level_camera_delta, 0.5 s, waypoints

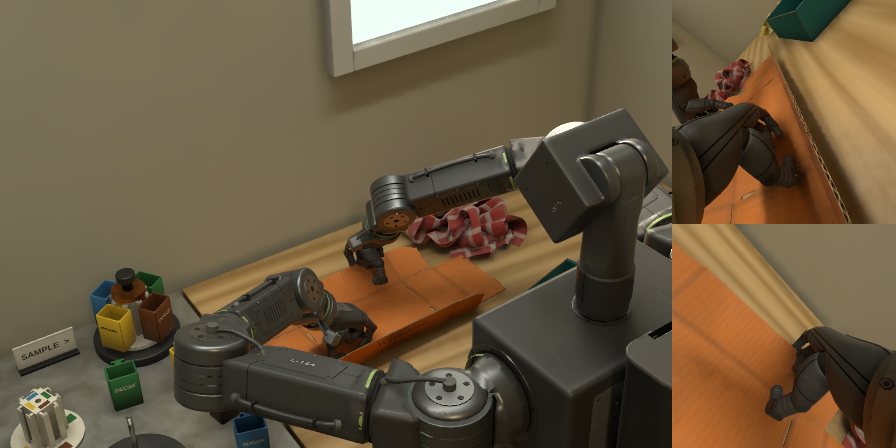R -9 1164 1512, 10 99 -14, -55 17 82, 29, tips 13 12 90, 13 70 92, 5 37 62, -8 34 56, -18 33 50. L -39 1187 1348, 0 100 1, -75 1 -66, 17, tips 14 -19 90, 14 -60 91, 5 -36 62, -8 -34 55, -18 -33 50. Base. Camera 1186, -3 57 82, 100 5 0

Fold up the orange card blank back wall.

R537478446500500500498t500500500i501495499m500500499r500500499l501500500 L500513499499500500510t502504503i497487505m500500500r500500500l500500500 B500500500
